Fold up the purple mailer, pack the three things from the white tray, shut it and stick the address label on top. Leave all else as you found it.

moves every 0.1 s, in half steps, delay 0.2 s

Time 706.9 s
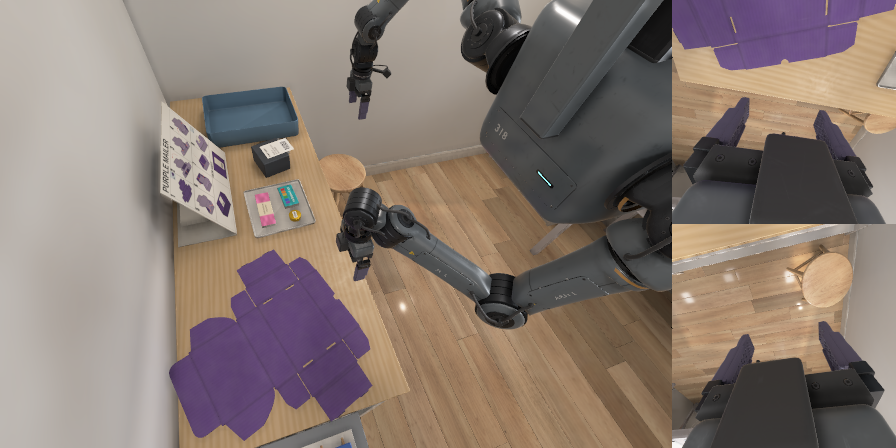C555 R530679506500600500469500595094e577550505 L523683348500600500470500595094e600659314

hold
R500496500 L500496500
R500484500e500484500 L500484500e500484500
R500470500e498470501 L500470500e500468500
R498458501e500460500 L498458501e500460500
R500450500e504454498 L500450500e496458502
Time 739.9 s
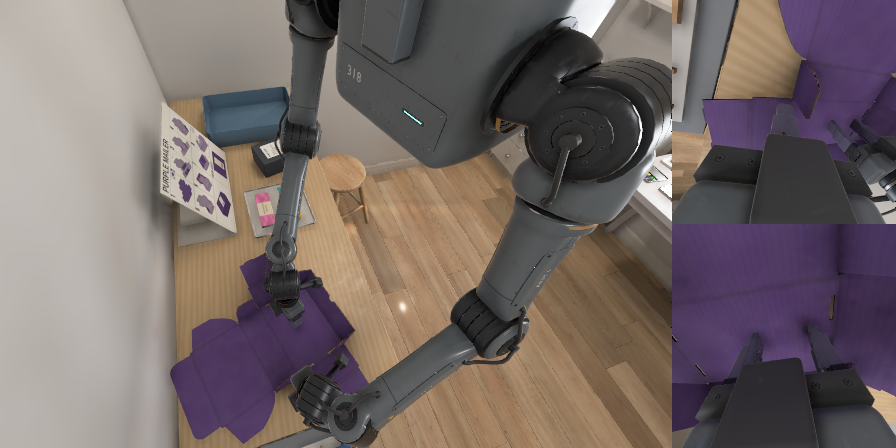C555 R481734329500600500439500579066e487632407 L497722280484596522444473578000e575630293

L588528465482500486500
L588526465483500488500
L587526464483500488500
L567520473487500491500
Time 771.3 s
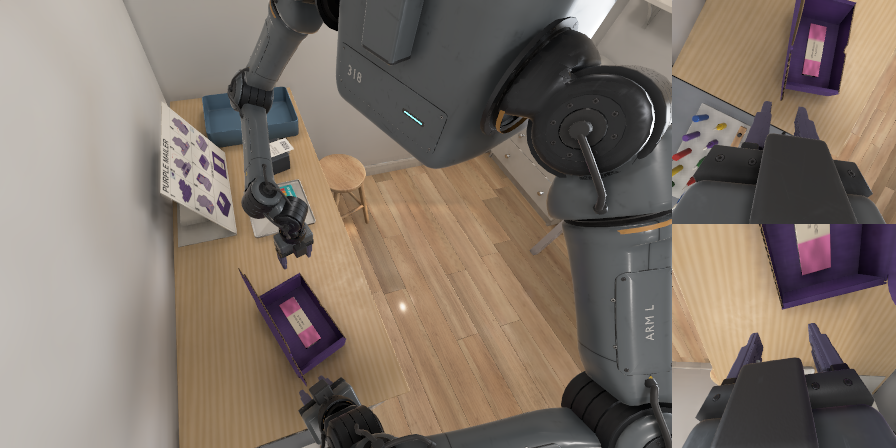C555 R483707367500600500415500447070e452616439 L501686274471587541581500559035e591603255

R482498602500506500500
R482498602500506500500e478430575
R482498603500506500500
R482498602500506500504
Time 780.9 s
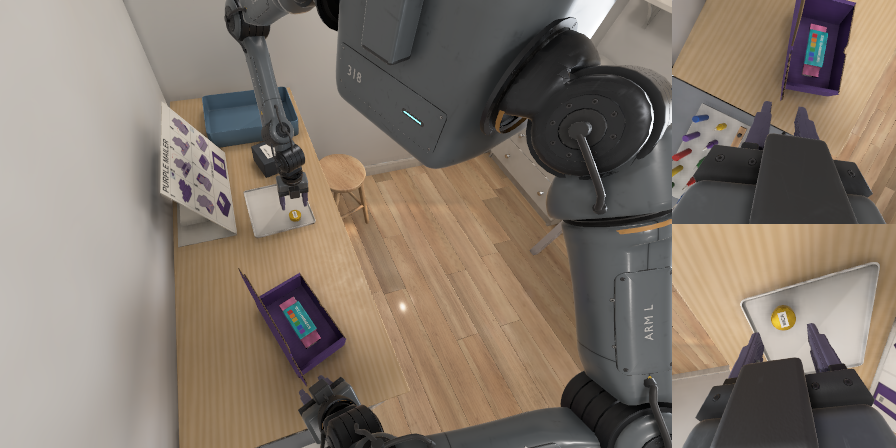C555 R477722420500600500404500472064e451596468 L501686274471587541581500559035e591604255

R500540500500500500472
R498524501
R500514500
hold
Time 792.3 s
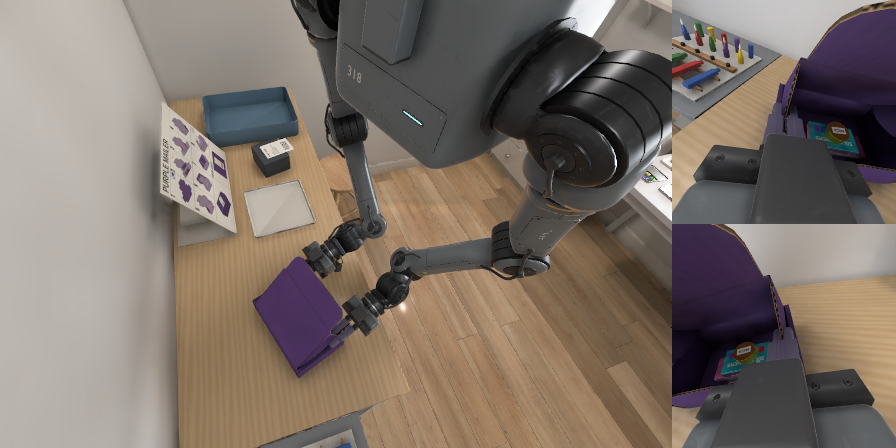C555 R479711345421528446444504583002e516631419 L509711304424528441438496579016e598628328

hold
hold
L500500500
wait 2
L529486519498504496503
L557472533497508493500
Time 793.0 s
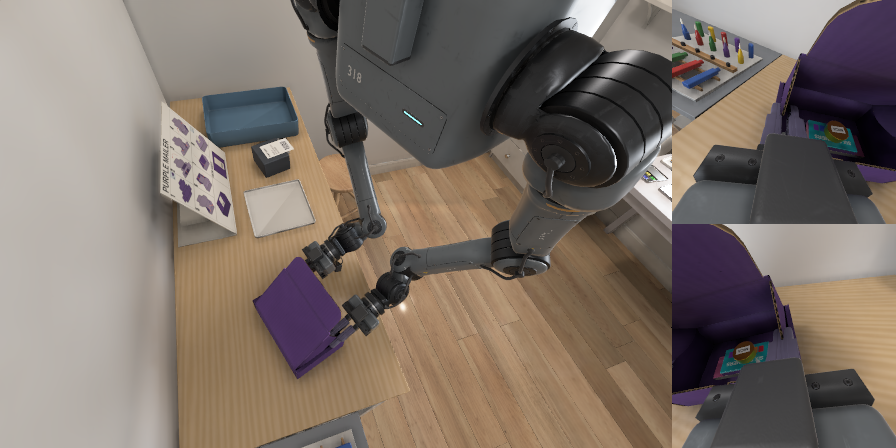C555 R479711345421528446444504583002e516631419 L509712304424528441438496579012e598628328

L564470518493514486500
L548472495489520481500
L540472486488524479503
L539474488490526478500
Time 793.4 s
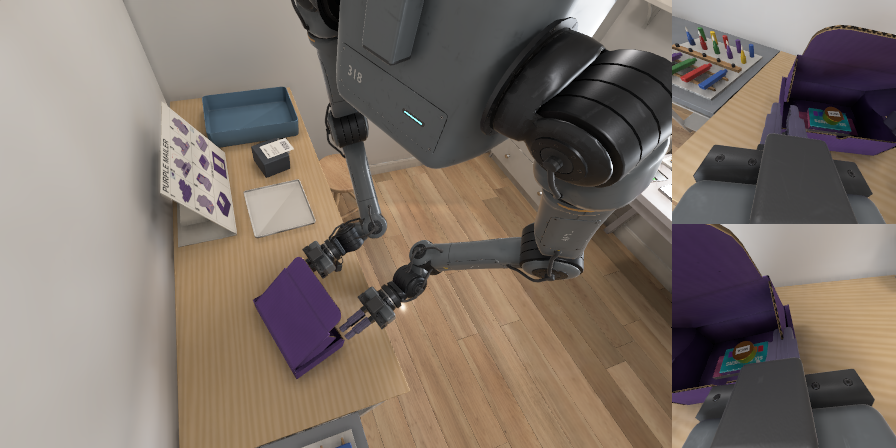C555 R479711345421528446445504583002e516631419 L520706308422532447445504583013e610624325

L532472489490526478500
L521466488487526477504e536460417
L508462489489526476500
L497458488490524478509
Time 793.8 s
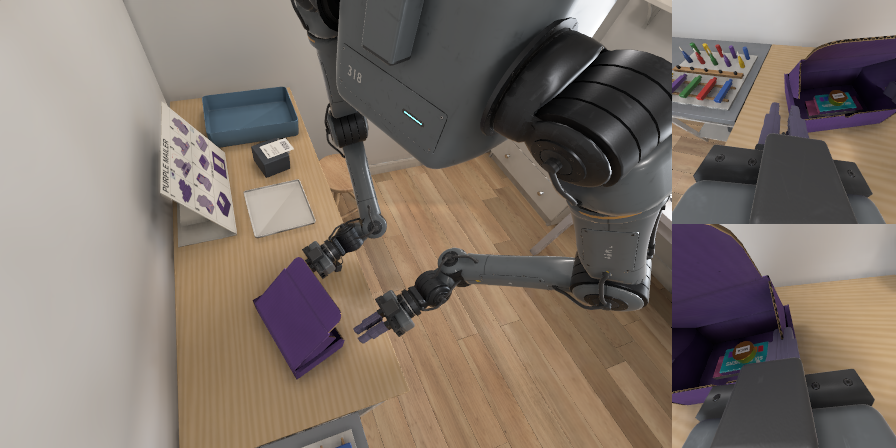C555 R479711345421528446445504583002e516631419 L528699305419543461467522592015e624613303

L487454491488524479500
L483452492487526477514
L482450491489526476500
L480450490490524478505
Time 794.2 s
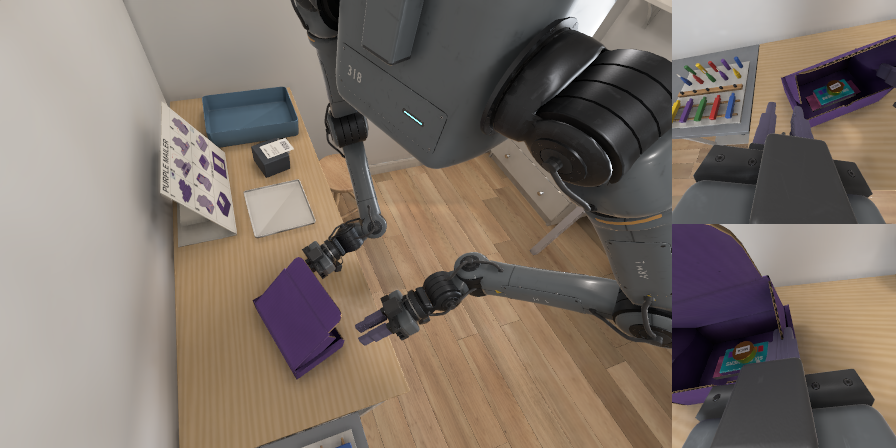C555 R479711345421528446445504583002e516631419 L526689303421554472490534593029e628605288

L478452491490524478500
L479452492489526476504
L476456496489526476500
L474462501490524478505
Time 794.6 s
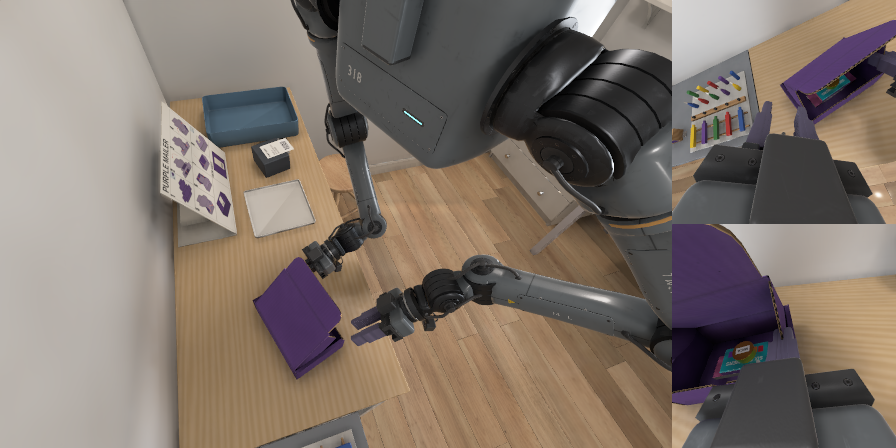C555 R479711345421528446445504583002e516631419 L522679301426565480511541591038e628599279

L469468510488524479500
L465474519487526477505
L458484529489526476500
L454492535490524478505
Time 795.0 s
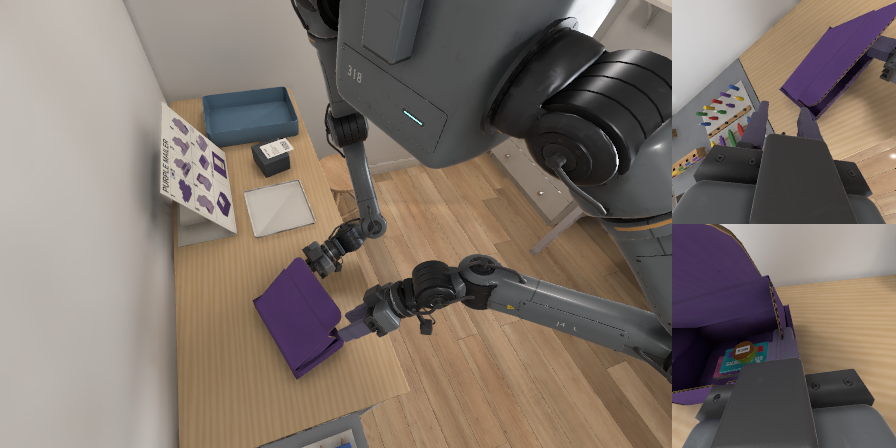C555 R479711345421528446445504583002e516631419 L515670303437576488539545580048e623598271

L450496539490524478500
L449498542489524476505e433564523
R500500500500500500500 L450500544489524476500e425564524
L453506542490524478500e426558531
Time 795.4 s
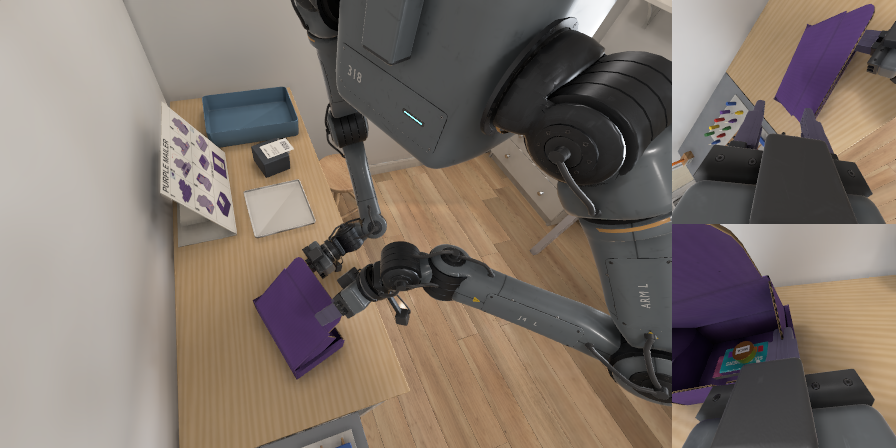C555 R479711345421528446445504583002e516631419 L504669311449586492560543567058e611611276

L464524532491518482500e447544534
L478540519495512489500e469528532
L492530511e489514519
L499510503501500497503e499506507
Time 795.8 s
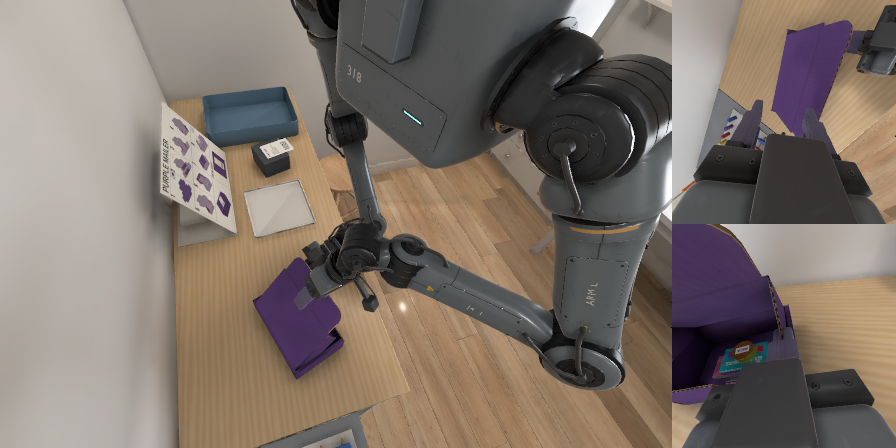C555 R479712345421528446444503583002e516631419 L496673318459591492574538556058e600619280

L500500500e501500502
L500500500500500500500e501500502
hold
hold
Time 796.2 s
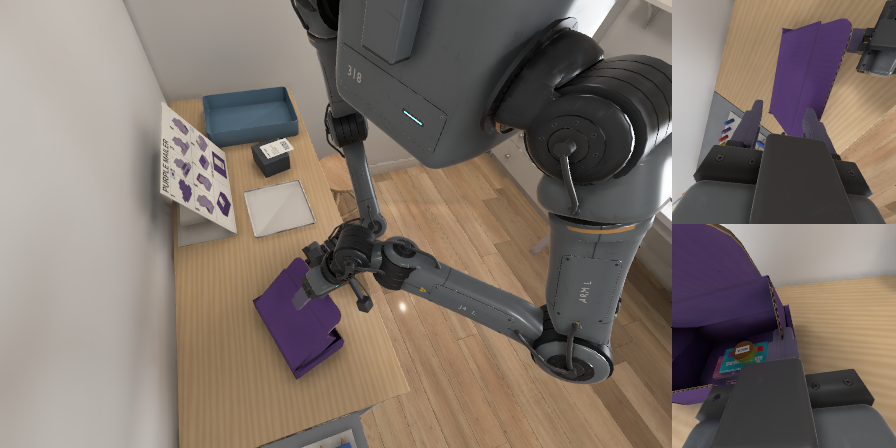C555 R479712345421528446445503583002e516631419 L496675319460591493575537555061e599621283

hold
hold
L512518506500502500500
L523536511
L524546513
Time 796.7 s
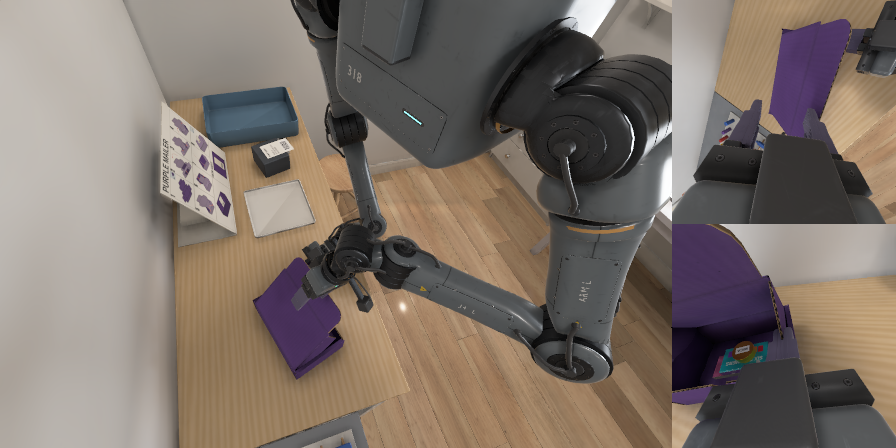C555 R479712345421528446445503583002e516631419 L497677319460591493575537554061e599621282

L519552511
L506562504
L493566494
L473562480
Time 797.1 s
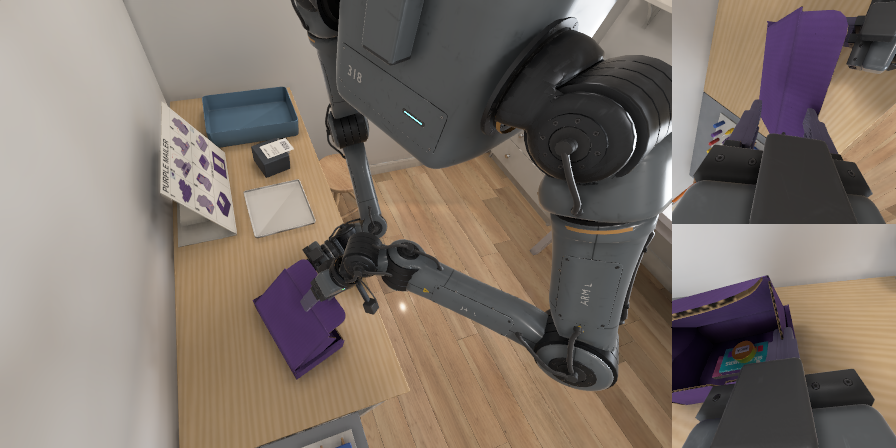C555 R479712345420527446445503583002e516631418 L501686321460591493576537554061e599620280

R500498500 L460554470
L469532477
hold
hold
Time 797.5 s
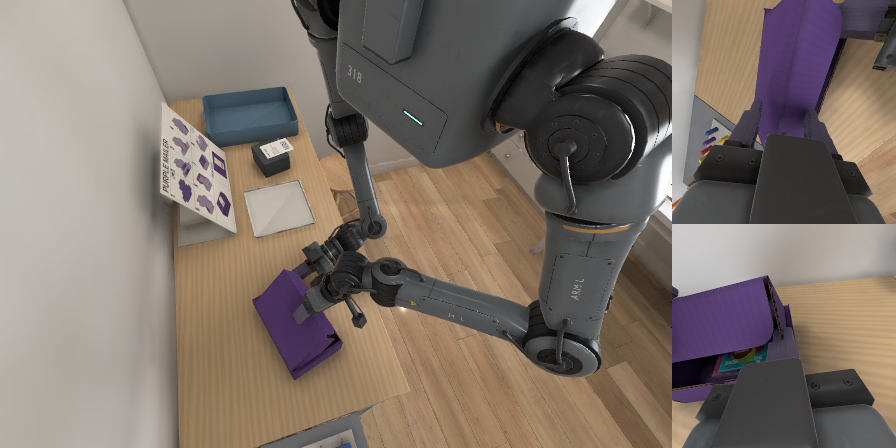C555 R479712345420528447445503584002e516631419 L495698317460592493576537554061e596623286

L497502499499500503467
hold
hold
hold
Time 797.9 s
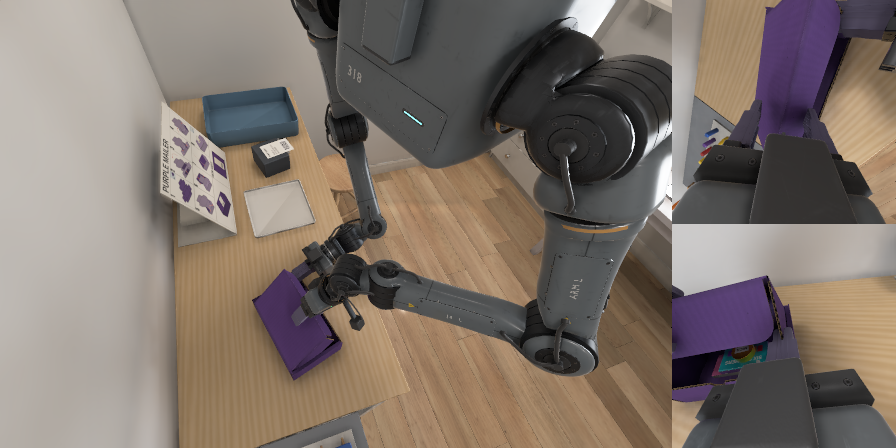C555 R479712345420528447445503584002e516631419 L495699317460591493575537554061e596623285

L496500497500500500500
R504500498 L496500497
hold
hold
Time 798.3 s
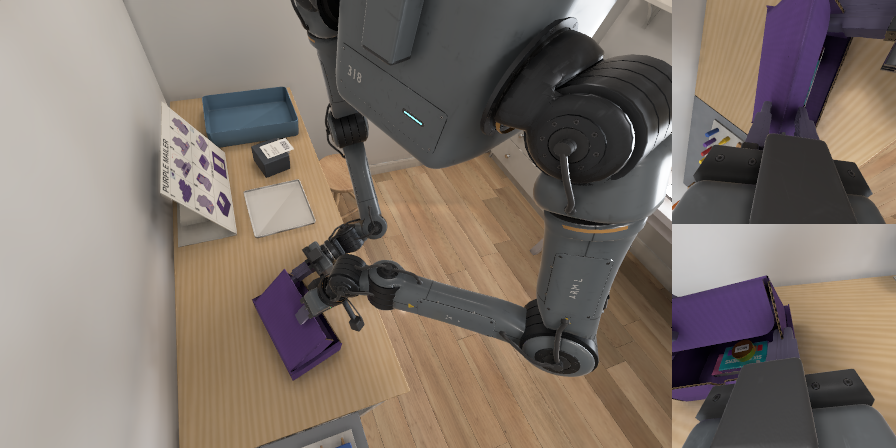C555 R479712345420528447445503584002e516631418 L494698317460591493575537554030e596623285

hold
L499502503500500500497
hold
hold
hold
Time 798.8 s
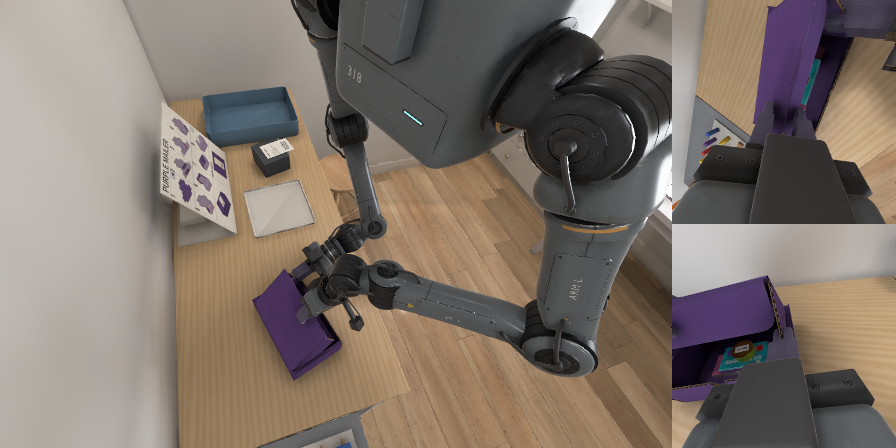C555 R479712345420528447445503584002e516631418 L494698317460591492575538554030e596623285

hold
hold
R500500500498498501510
R500500500498498501509
hold
